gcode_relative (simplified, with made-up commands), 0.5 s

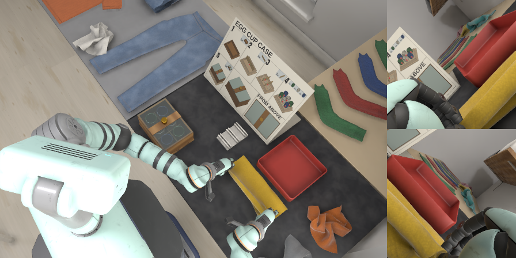R 459 -188 51, 33 1 -94, 94 3 33, 0, tips 14 38 102, 18 49 104, 4 48 104. L 452 31 52, 34 1 -94, -94 -3 -34, 0, tips 14 -37 102, 17 -48 104, 4 -48 104. Base. Camera 122 -228 1228, 24 36 -90, 82 -57 0

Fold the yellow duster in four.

T1 G91 G1 X-42.3 Y-1.1 Z-24.9 A0.3 B-11.2 C-0.2 S0.1
T2 G91 G1 X-42.7 Y-1.1 Z-25.4 A0.2 B-11.0 C0.0 S0.0
